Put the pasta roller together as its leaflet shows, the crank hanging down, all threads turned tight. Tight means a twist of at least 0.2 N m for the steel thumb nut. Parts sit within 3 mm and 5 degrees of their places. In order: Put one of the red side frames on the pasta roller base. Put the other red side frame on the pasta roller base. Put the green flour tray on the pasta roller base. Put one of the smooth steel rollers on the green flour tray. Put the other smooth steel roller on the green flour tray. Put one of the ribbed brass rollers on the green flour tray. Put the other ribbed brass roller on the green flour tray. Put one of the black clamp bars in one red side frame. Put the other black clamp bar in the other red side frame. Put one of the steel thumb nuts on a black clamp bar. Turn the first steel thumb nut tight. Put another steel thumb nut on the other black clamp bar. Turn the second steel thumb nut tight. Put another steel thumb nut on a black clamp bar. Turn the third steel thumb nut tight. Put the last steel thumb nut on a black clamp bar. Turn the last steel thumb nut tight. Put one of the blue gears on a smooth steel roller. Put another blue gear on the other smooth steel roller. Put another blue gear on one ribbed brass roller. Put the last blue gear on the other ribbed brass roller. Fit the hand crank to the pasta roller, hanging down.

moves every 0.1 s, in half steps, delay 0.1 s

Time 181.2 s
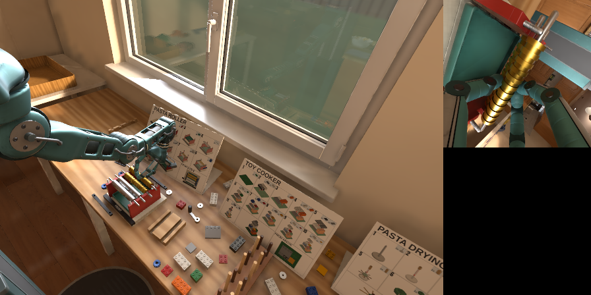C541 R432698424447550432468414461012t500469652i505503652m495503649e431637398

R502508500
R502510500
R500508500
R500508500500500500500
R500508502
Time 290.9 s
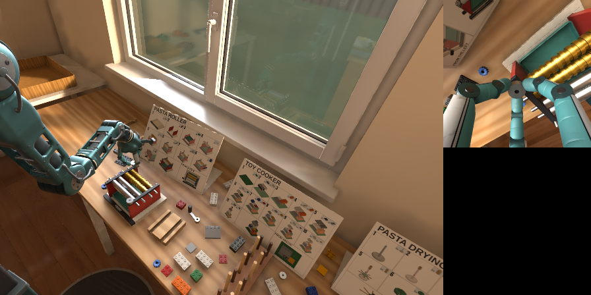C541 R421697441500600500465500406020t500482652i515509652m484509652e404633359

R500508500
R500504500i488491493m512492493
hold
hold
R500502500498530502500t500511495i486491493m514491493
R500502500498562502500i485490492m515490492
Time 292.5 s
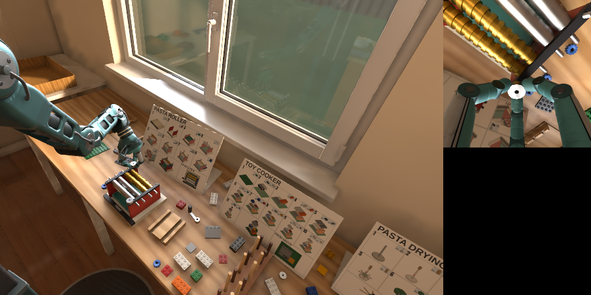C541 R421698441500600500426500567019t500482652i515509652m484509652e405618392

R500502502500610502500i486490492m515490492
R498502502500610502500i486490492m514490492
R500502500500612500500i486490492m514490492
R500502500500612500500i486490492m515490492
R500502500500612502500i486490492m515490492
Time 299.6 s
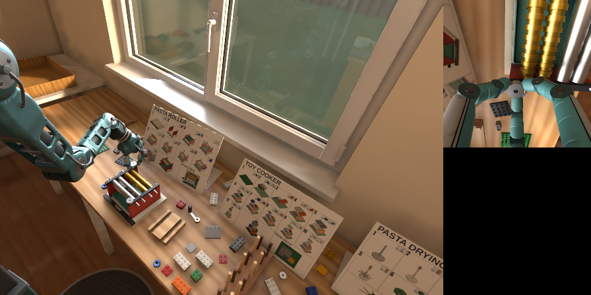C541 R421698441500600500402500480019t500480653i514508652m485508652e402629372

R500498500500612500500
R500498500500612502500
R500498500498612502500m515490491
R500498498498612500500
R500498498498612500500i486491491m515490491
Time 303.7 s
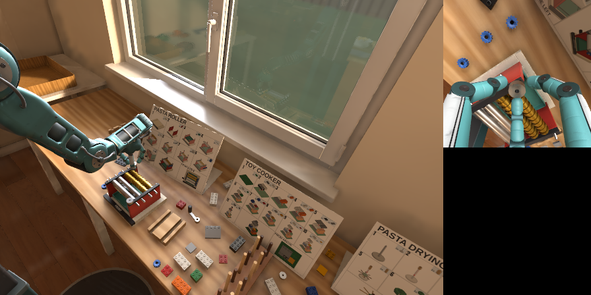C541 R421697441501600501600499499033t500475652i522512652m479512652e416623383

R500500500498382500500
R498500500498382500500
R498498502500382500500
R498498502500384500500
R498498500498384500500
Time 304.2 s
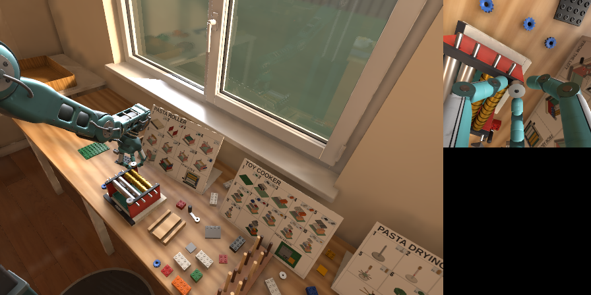C541 R421697442500600501546499589033t500475652i522512652m479512652e414612399

R500500500498384498500
R500500500500382498500
R498500500500382498500
R498500498500384498500
R500500498500384498500
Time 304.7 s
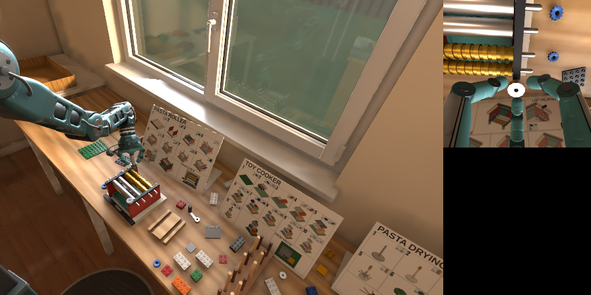C541 R421697442500600501442499582033t500475652i522512652m479512652e405619392

R500500498498384498500
R500500498498382498500
R500500498500382500500
R500500498500384500500
R500500498500386498500
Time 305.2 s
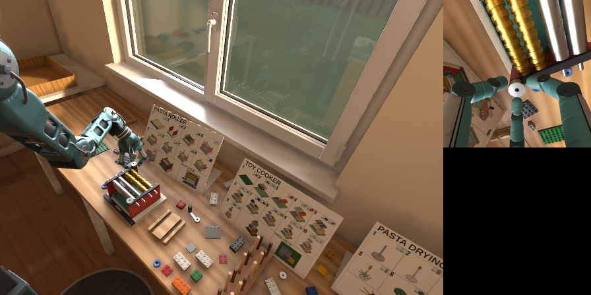C541 R421697442500600500401500486033t500475652i522512652m479512652e402629372

R500502498500386498500
R500502500500392500500
R500500500500402500500
R502498500502420500500
R502500500502454500500
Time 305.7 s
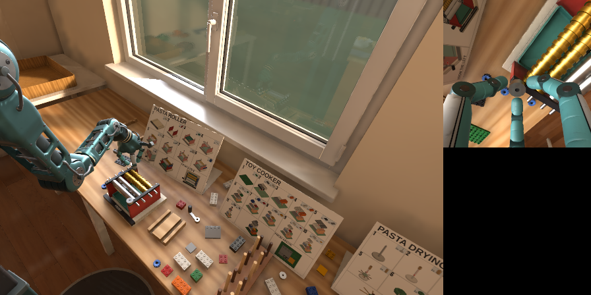C541 R420697441500600500451500413033t500475652i522512652m479512652e404632361

R502500500
hold
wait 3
R500500498
hold
hold
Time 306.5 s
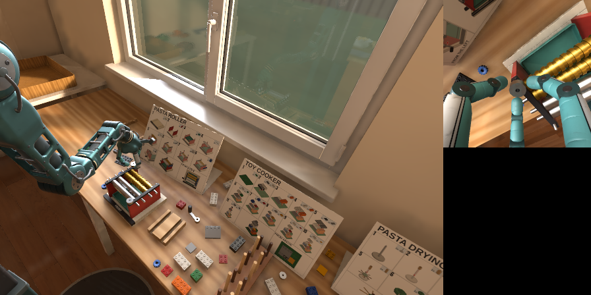C541 R421697441500600501469501405033t500475652i522512652m479512652e404633359

R500502500498502500500t500501500i499500500
R498504500498504500500t500505500i496498500m504498500
R498504500500506500500
R500502500500512500500t500505500i496498500m504498500
R500500500500536500500t500499500i496498500m504498500
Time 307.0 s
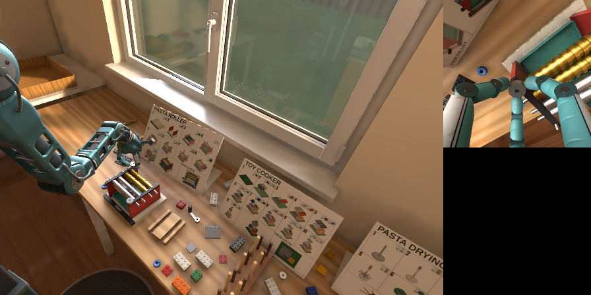C541 R421698441500600500464500407025t500479653i518511652m482510652e404633360

R500500498500562500500t500499500i496498500m504498500
R500500498500584500500i500500499m504498500
R500500502500598500500t500503499i497498499m502499499
R499500504500606500500t500508497i492495496m508495496
R500500502500610500500t500513495i486492493m514492492
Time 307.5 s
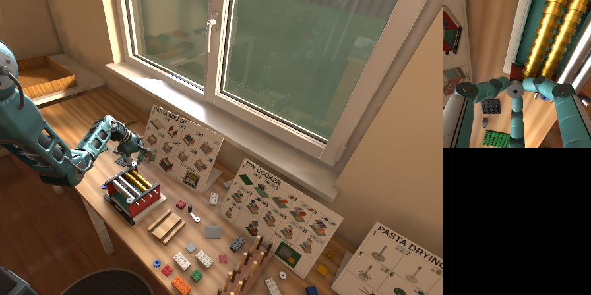C541 R420698441500600500409500460021t500479652i515508652m484509653e402630369

R502498502500612500500t500514494i485492492m516491491
R502498502500612500500m516491491
R502498502500612500500
R502498502498612500500
R502498500498612502500
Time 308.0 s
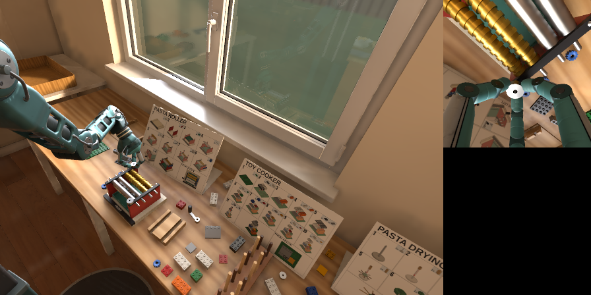C541 R421698441500600501413500550019t500480652i514508651m485509652e403624384

R500498500500612502500
R500498498500612500500
R500498498500612500500
R500498498500612502500
R498498498500612502500
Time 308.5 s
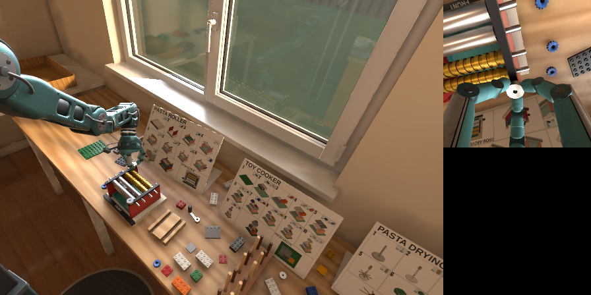C541 R421698442501600500510500600019t500480652i513508651m485509652e412611401

R499498496502612502500
R499500496502612500500
R498500498502612500500
R497500497502612502500
R497498497502612502500
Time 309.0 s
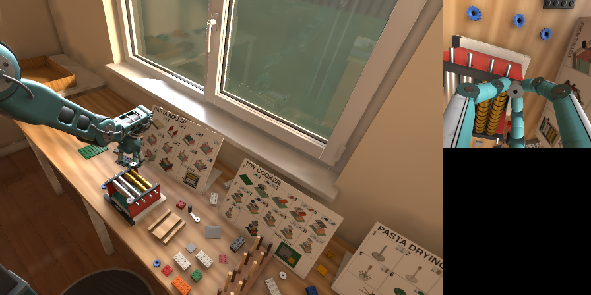C541 R421698442501600499586499551019t500480652i514508651m485509652e417616393

R497500497502614500500
R497500497502612500500
R497498497502612500500
R497498497502612498500
R494498499504612499500
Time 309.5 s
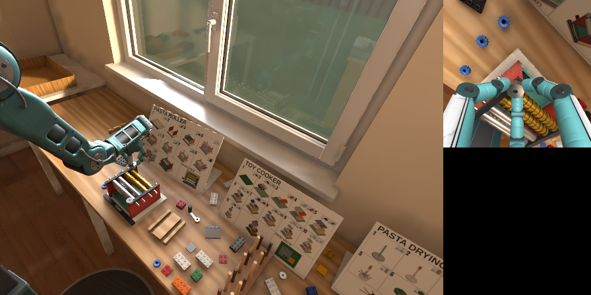C541 R421698441500600498587499451019t500480652i514508651m485508652e414627375

R496498499504610499500
R496496499502608498500
R498496502502596498500
R498496502504580499500m514491491
R498496502505550497500
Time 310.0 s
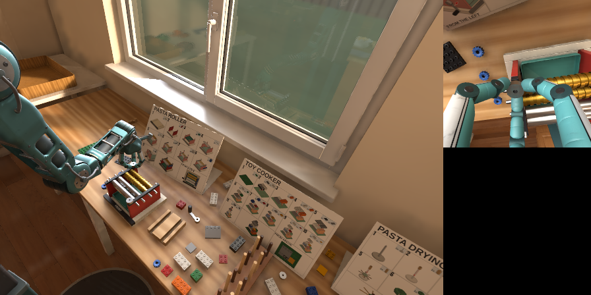C541 R421698441499600499504499400019t500480652i514508651m485508652e406633360

R499496504503520497500
Rm514491492
Rt500510495i491495495m510493494
Rt500508497i493496497m508494496
R500496502502498500500t500503499i497498499m503497499
R500496502502496500500t500499500i499500500m501500500
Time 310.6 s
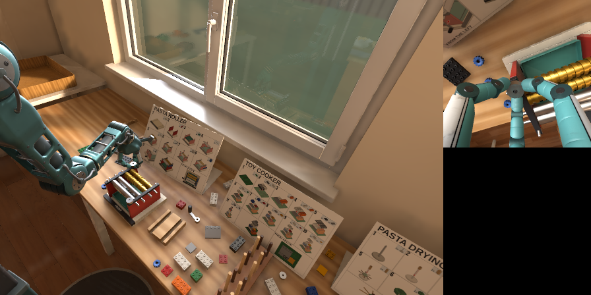C541 R421698441500600499495499400019t500480652i514508651m485509652e405633360

R500498500502468500500i501500500m500500499
R500498500500434500500t500498499i501501499m499501499
R502500500500410500500i501501499m498501499
R502500502500396500500t500497500i502501499m496502500
R502500502500388500500t500497500
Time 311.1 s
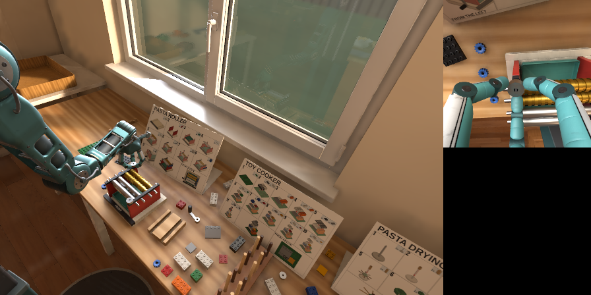C541 R421698441500600500546500411025t500477652i517510652m483510652e409631364

R501498504500384500500t500499500i501501499
R501498504500382500500
R500498502500382500500i501500500
R500498500500382500500i502501501m498501500
R500498500498384500500i502501501
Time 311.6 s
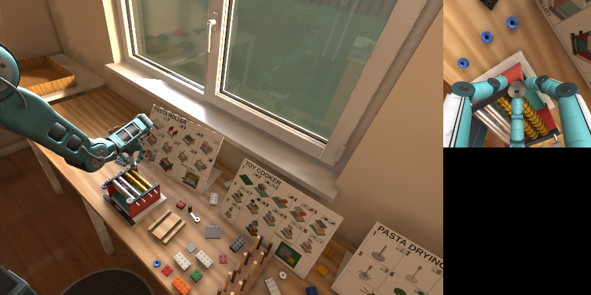C541 R421698442500600501600500500029t500475652i519511651m480511652e416623383

R500500500498384498500i502501501
R500500502500382498500
R498500502498384500500
R498498500498384500500i501501500
R498498500500382500500
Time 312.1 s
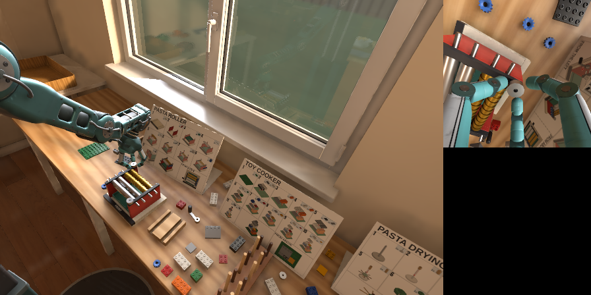C541 R421698442500600501555499583032t500475652i520512652m479512652e415613397

R500500500500382498500
R500500500500384498500
R498500500498384498500
R498500500500384498500
R500500498500382498500
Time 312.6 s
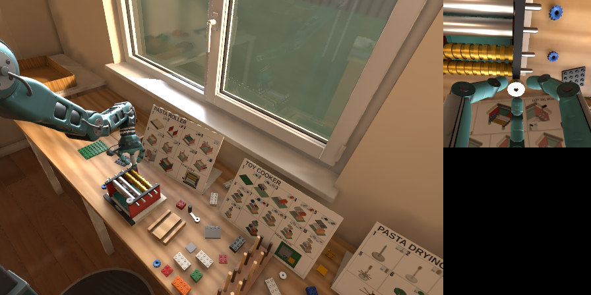C541 R421697442500600501451499587033t500475652i521512652m479512652e407616395

R501500496500382498500
R500500498500382498500
R500500498500384498500
R500500498500384498500
R500500498500384500500
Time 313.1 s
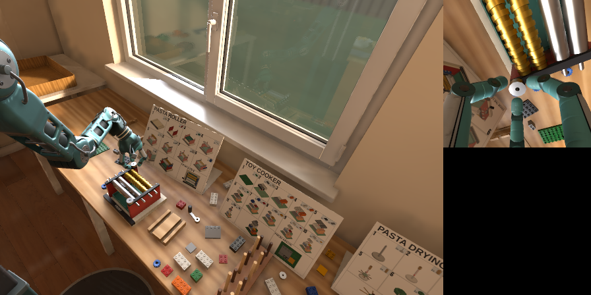C541 R421697442500600500401500485033t500475652i521512652m479512652e402629372

R500500498500386500500
R500500500502392498500
R500500500502402498500
R502500500502420498500
R502500500500454500500
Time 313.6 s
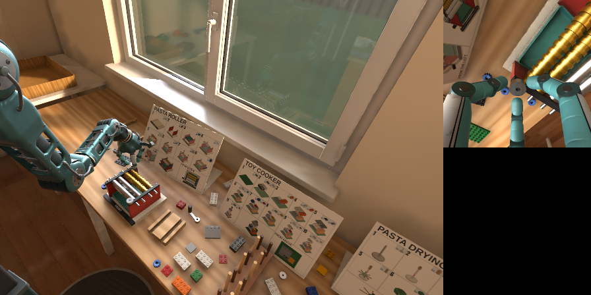C541 R420697442500600500451500413033t500475652i521512652m479512652e404632361

hold
R500502500500498500500
hold
R500500498
R500500498500502500500t500503500i497498500m503499500
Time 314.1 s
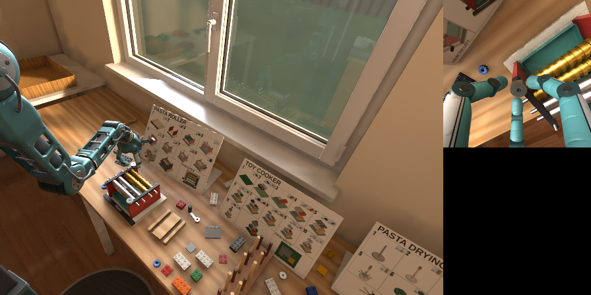C541 R421697442500600501470501405033t500475652i521512652m479512652e404633360

R500502498498504500500t500504500i496498500m503498500
R501504496498504502500m503498500
R500502498498506502500t500504500i496498500m504498500
R500500498500516500500t500504500i496498500m504498500
R500500500500540500500t500499500i496498500
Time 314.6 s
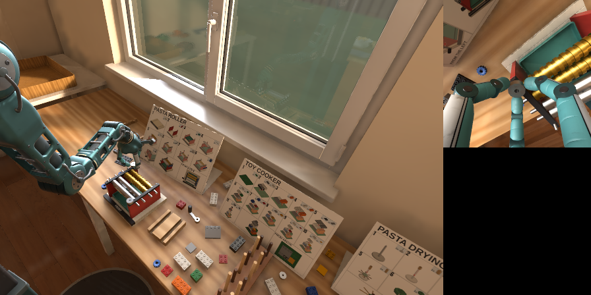C541 R421698441500600500467499406025t500479652i518510652m482510652e404633360

R498500500500566500500t500501500i499499500m501500500
R498500500500588500500t500506498i494496497m507496497
R500500502500602500500t500512495i488493493m512493493
R500500502498608500500t500514493i485491491m516491491
R500500502498612500500i486492492
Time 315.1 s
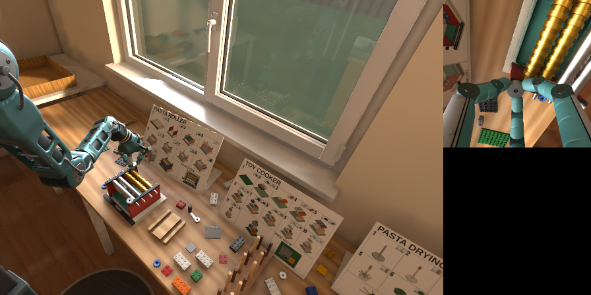C541 R421698441499600500411499454019t500480652i514508652m485509652e402630369

R502498502500612498500t500513494m514491492
R502498500500612498500m514491492
R502498500500612500500m514491492
R502498500498612502500
R500498500498612502500
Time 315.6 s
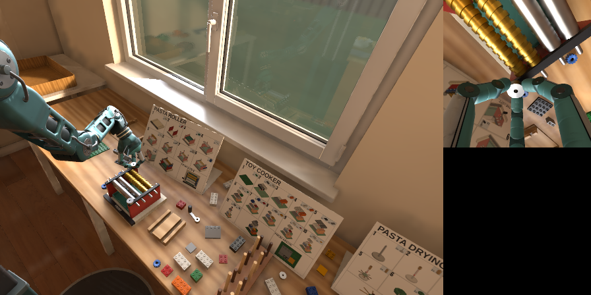C541 R421698441500600501415500553019t500481652i514508651m485509652e404621389

R500498500500612500500
R500498500500612500500
R502498498500612502500i488492493m514491492
R503498497500612502500i488492493m514490492
R501498496500612500500i488492493m514490492
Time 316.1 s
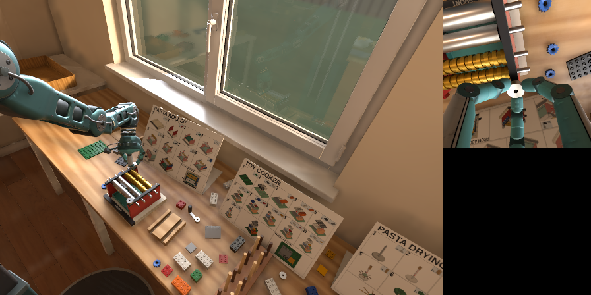C541 R421698442500600500504500600019t500481652i514508651m485509652e412611400

R498498498500612500500i488492493m514490492
R498498498500612500500i488492493m513490492
R498500498500610502500i488492493m513490492
R498500498502612500500i488491493m513490492
R498500498502612500500i488491493m513490492
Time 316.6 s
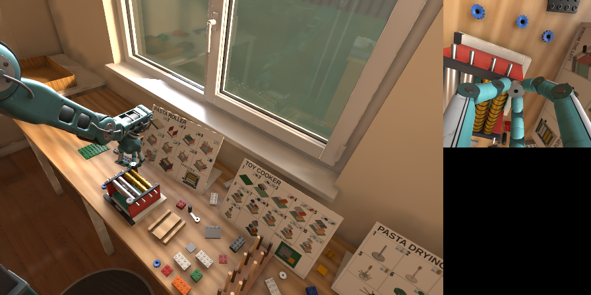C541 R421698441500600499588500547019t500481652i514508651m485509652e417619389

R498498498502612500500i488491493m513490492
R498498498502612500500i488491493m513490492
R497498497502612498500i488491493m513490492
R496498499502612498500i488491493m513490492
R496498499502612498500i488491493m513489492
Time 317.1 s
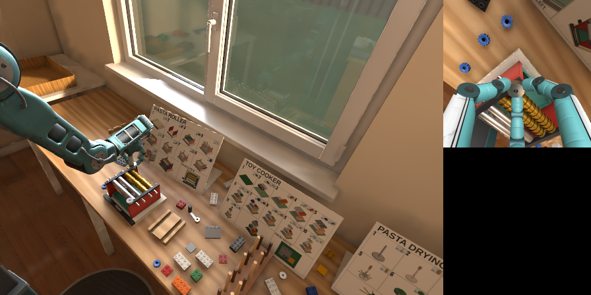C541 R421698441500600499585500448019t500481652i514508652m485509652e412629370

R498498498502610498500i488491493m513489492
R498498500502606498500i488491493m512489492
R498496502503594497500i488491493m512489492
R498496502503576497500i488491493m512489492
R500496502503544497500i488491493m512489492
